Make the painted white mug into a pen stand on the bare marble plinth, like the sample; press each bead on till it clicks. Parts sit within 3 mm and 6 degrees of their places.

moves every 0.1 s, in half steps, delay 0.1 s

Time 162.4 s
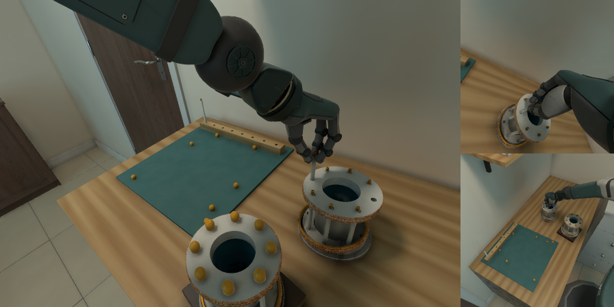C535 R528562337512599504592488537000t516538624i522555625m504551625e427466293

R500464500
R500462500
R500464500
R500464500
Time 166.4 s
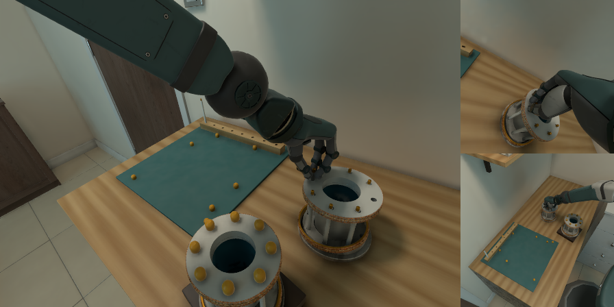C535 R528572337511599502591489540000t516538624i522555625m504551625e432470295

hold
hold
hold
hold
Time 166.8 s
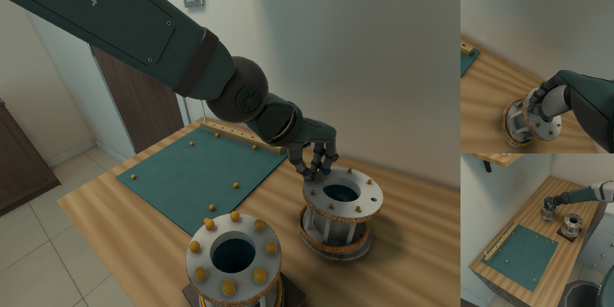C535 R528573337511599502591489540000t516538624i522555625m504551625e432471295

Rt501500500
Rt500498500i500502500m500502500
Rt500495500i500505500m500505500
Rt499490500i500510500m500513500
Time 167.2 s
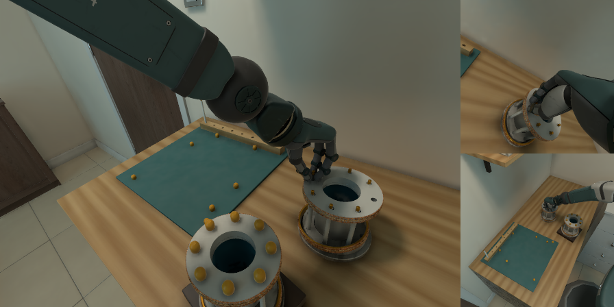C535 R528573337511599502591489540001t516537624i522555625m504552625e432471295

Rt499493500i500508500
hold
hold
hold
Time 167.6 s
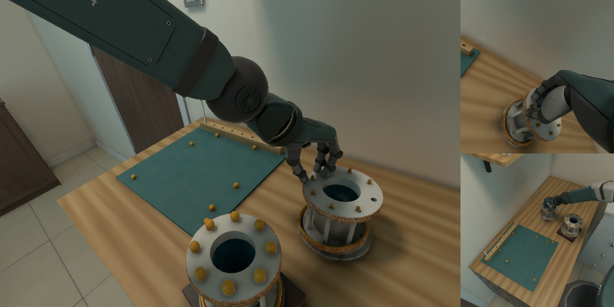C535 R528573337511599502591489540020t515529624i522564625m504564625e432471295

R500498500
R500496500
R500496500
R500496500
hold
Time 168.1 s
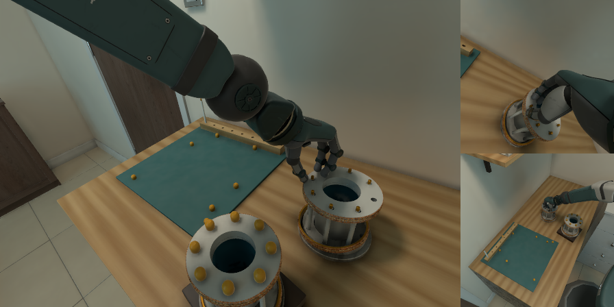C535 R528573337511599502591489540021t515529624i522564625m504565625e432470295

hold
hold
R497480503t500495500i500505500m500505500
R494462511501498499500
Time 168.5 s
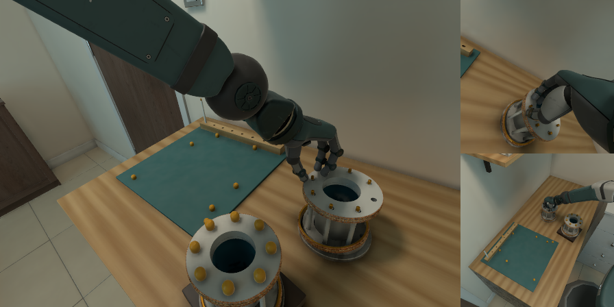C535 R528571337511599502591489540023t515528624i522566625m504566625e431470295

R479456533501494499500
R465464558500488500500
R454476579500484500500
R447488589500482500500
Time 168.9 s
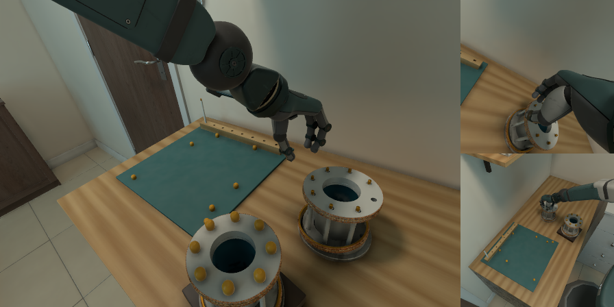C535 R523564346512599503588488545030t515524624i522569625m504570625e427467296

R444494592501482501500
R442498593501482501500
R444500595503482500500
R444500595503482500500
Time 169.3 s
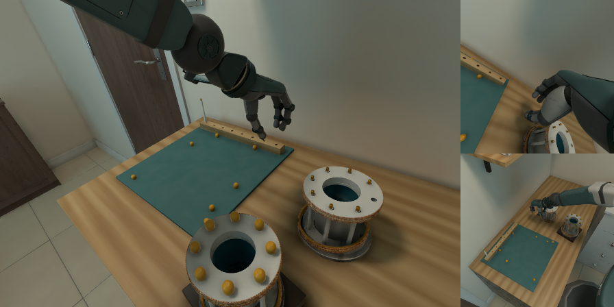C535 R512562366511599504581488557030t515524624i522569625m504570625e423466302

R444500595503482500500
R442500596500482500500
R442500596501482501500
R444500595503484500500
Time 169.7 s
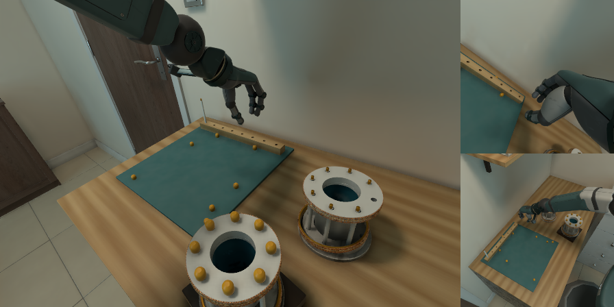C535 R501562386510599507573488567030t515524624i522569625m504570625e420468310

R444498595503484500500
R442500593500484500500
R442500593500484500500
R442500593503484500500
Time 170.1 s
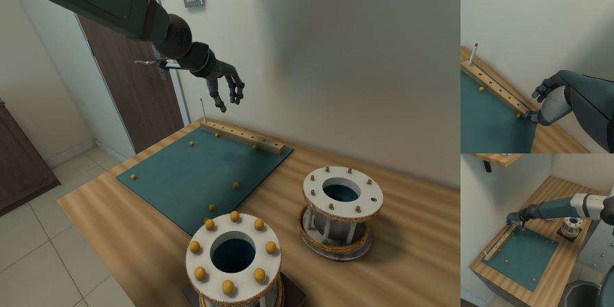C535 R488562409509599508563488577030t515524624i522569625m504570625e417473320

R444498595503484500500
R444500595503486500500
R442500593503486500500
R442502593503486500500
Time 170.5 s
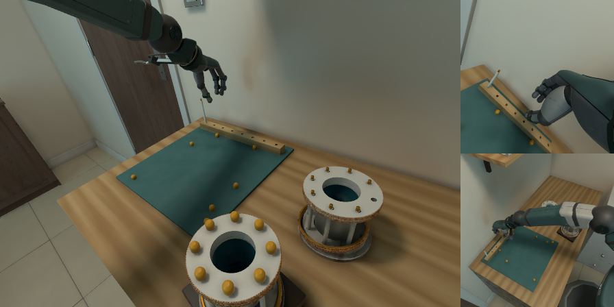C535 R478562427508599510556487582030t515524624i522569625m504570625e415478327

R444506589501486501500
R450512584500488500500
R459518570503490500500
R468524553503494500500
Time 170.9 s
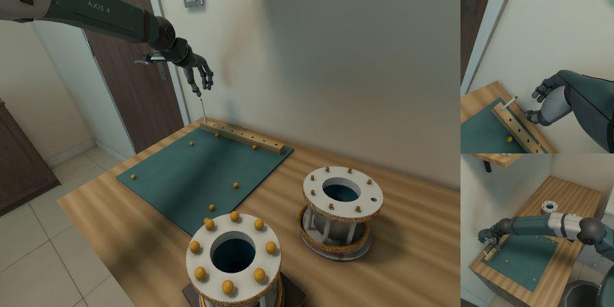C535 R467564445507599511547487587030t515524624i522569625m504570625e413488337

R478526532503496500500
R490524515
R496516504500498500500
hold
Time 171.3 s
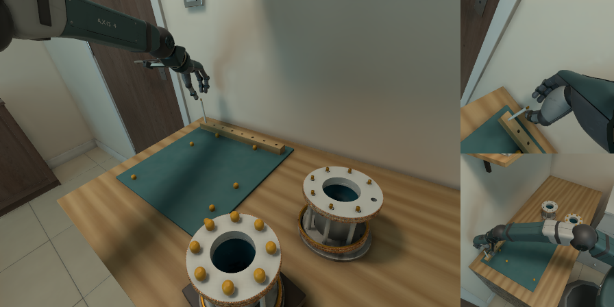C535 R463570451506599512545486588030t515524624i522569625m504570625e412496343

hold
hold
hold
R499514501t500504500i499497500m500495500
R499528501
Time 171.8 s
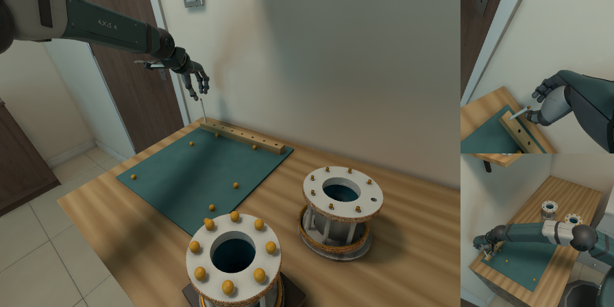C535 R463570452506599512545486588030t515524624i522569625m504569625e412496342

R499530501t500504500i500497500m500495500
R500524500t500504500i500497500m500495500
R500512500i500497500m500495500
Rt500503500i500497500m500495500
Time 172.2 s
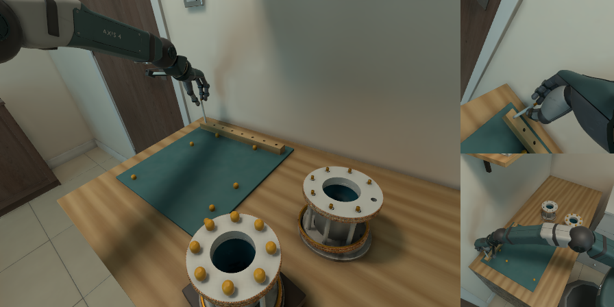C535 R463576452506599512545486588019t515530624i521565625m504562625e412499344

Rt500503500i500497500m500495500
Rt500503500i500497500m500495500
Rt500504500i500497500m500495500
Rt500504500i500497500m500495500
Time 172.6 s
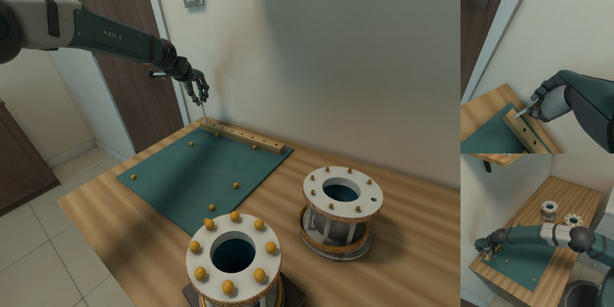C535 R463576452506599512545486588011t515533624i521561625m504556625e412499344

Rt500504500i500496500m500495500
Rt500504500
Rt500504500i500502500
Rt500504500
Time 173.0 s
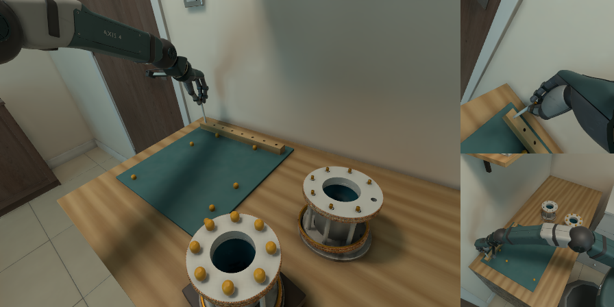C535 R463576452506599512545486588001t515538624i521558625m504551625e412499344

Rt500504500
R500496500t500501500i500499500
R500482500
R500466500
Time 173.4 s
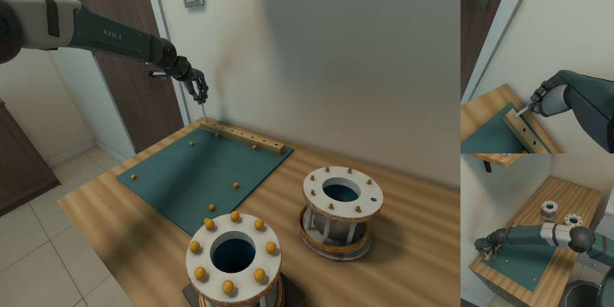C535 R463574452506599512545486588000t515541624i521560625m504550625e412498343

R502458496m500498500
R506462492500502500500i500499500
R519470474500504500500
R532478456500508500500t500501499i500499500
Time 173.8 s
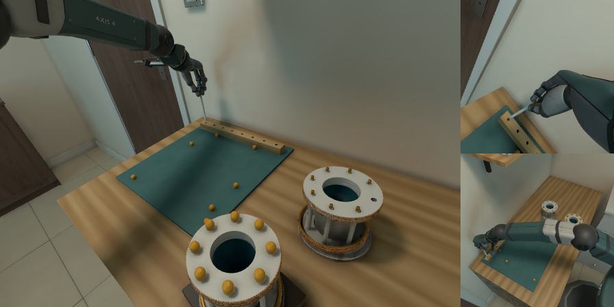C535 R464567451506599512546486588000t515540624i521559625m504549626e412495342

R541484442500510500500
R545492438500510500500i500499500
R541500444500510500500
R534506454500508500500
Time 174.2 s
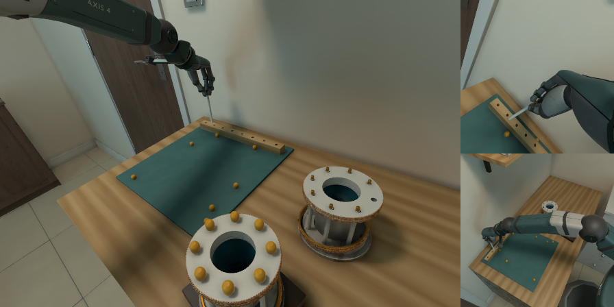C535 R472564438507599512552486584000t515540624i521559625m504549626e414486336

R523512469
R515514483500502500500
R506512492
hold
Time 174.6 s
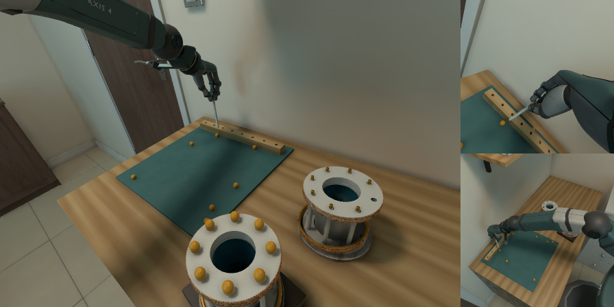C535 R476567433508599512554485583000t515540624i521559625m504549626e415484333

hold
R500500500499500501500
hold
hold
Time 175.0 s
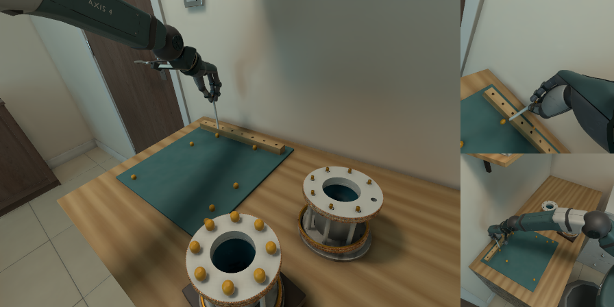C535 R476567432507599512555486583000t515540624i521559625m504549626e416484333

R500510497503500497500
R500520494507500496500
R502526493507502496500
R502526496
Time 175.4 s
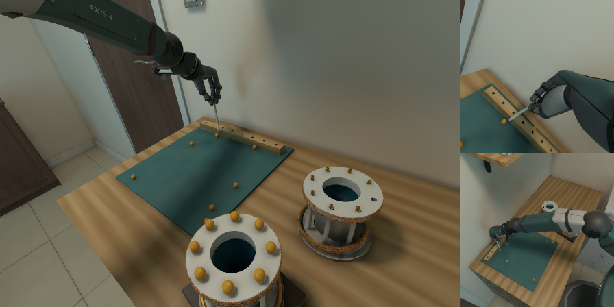C535 R477570432509598515554483582000t515540624i521559625m504549626e416484333

R501524499
R501520501
R501512501
hold
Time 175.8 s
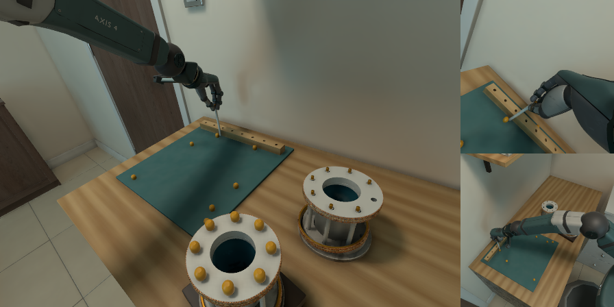C535 R477575432510598515555482582000t515540624i521559625m504549626e416486333

R493500501501500499500
R486500500501498499500
R480500497500498500500
R480500497500498500500
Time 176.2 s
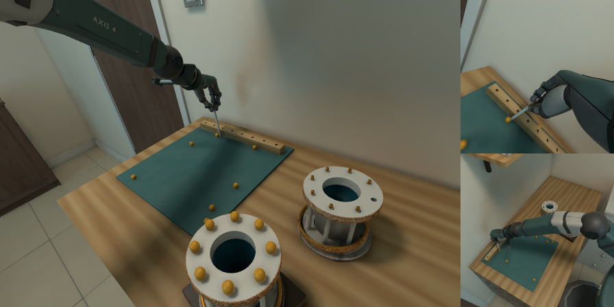C535 R475575432510598516554481582000t515540624i521559625m504549626e416485333

R479498498500498500500
R479498498500498500500
R480500497499498501500
R482502498499498501500
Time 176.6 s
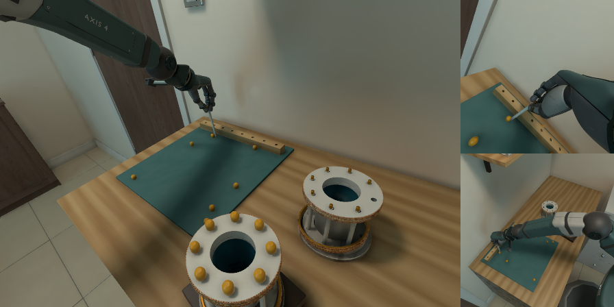C535 R471575431510598516552481583000t515540624i521559625m504549626e414483333

R482500498500498500500
R482498498500498500500
R490498498500498500500
R497500500
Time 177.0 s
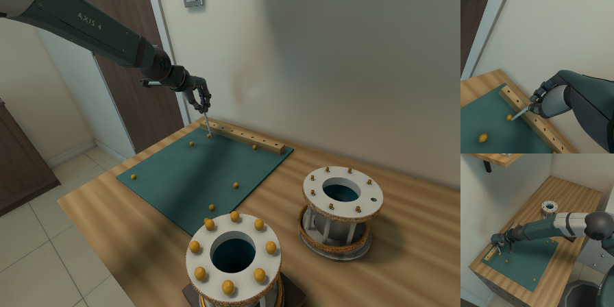C535 R467575431509598516551481584000t515540624i521559625m504549626e412481332

hold
hold
hold
R500488500
R499476501
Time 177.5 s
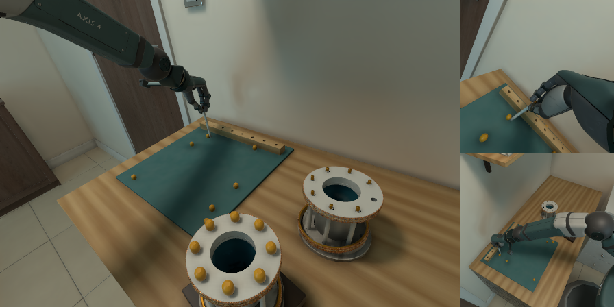C535 R467575431509598516551481584000t515540624i521559625m504549626e412481333

R497478511500498500500
R494488522
R495502524500498500500
R497512517500498500500
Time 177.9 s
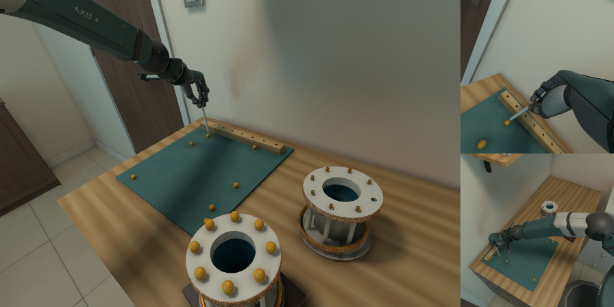C535 R466571434509598516550481585000t515540624i521559625m504549626e411481333

R497518508
R500518503
R500512500
hold
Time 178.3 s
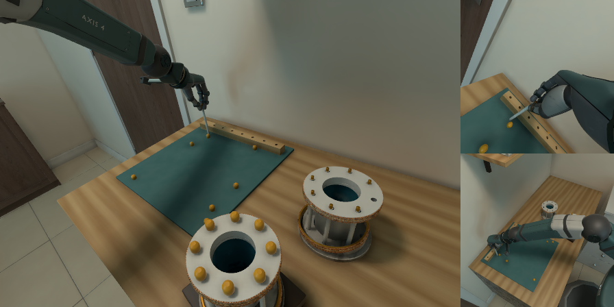C535 R466575436509598516550482585000t515540624i521559625m504549626e412484335

R499500493
R500500486
R500500483
R500500483500502500500
